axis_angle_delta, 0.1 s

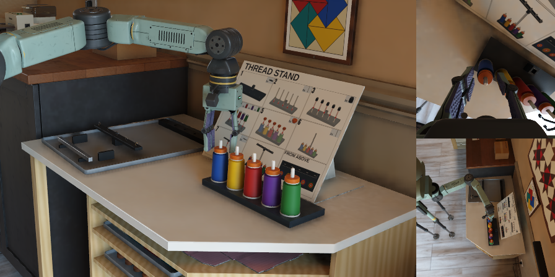R 715 -263 112, 0 0 -100, 42 -91 0, 48. Base. Camera -231 -1182 538, 67 68 -30, 72 -69 2

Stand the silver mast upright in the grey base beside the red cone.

position: 0.0 0.0 1.2; rotation: -0.94 0.34 0.02 0.1
base: 0.0 0.0 0.0
